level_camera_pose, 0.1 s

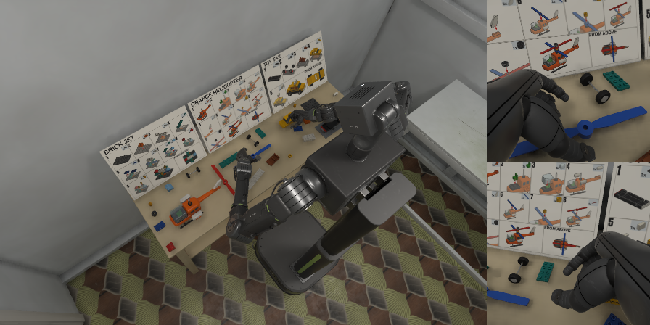R 261 1254 869, -55 77 -31, -50 -1 86, 12, tips 13 22 105, 13 57 106, 5 36 62, -9 34 55, -18 33 50. L 68 1344 742, 51 77 39, 61 0 -79, 45, tips 12 0 104, 13 -79 105, 6 -36 62, -8 -34 56, -18 -32 50. Base. Camera 1404, 2 89 46, 100 -2 0
R565813467445577469450499586012t500500500i500500500m500500500r500500500l500500500 L517836435551577539561500421045t500500500i500500500m500500500r500500500l500500500 B500500500

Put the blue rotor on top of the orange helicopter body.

L517838437551577539561500421040t500494500i500505500l501500499
